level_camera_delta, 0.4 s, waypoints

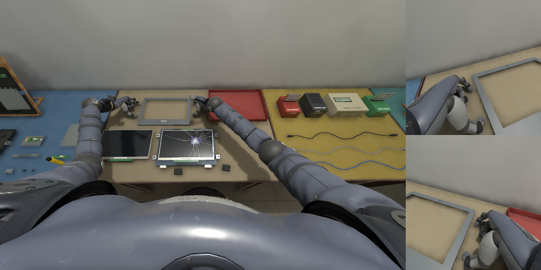R -55 638 510, -50 87 -1, -1 0 100, 44, tips 15 7 120, 15 87 121, 6 44 74, -10 40 66, -22 39 60. L -389 636 506, 50 87 1, 1 0 -100, 44, tips 15 -6 120, 15 -87 121, 6 -44 74, -10 -40 66, -21 -39 59. Base. Head 5 62. Camera 649, 0 88 47, 100 0 0

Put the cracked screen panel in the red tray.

R507482492503496496472t502523494i502479495m500500498r500500500l500500499 L510482491503505505479t501483495i501514496m500500499r500500500l499500499 B500500500 E499499
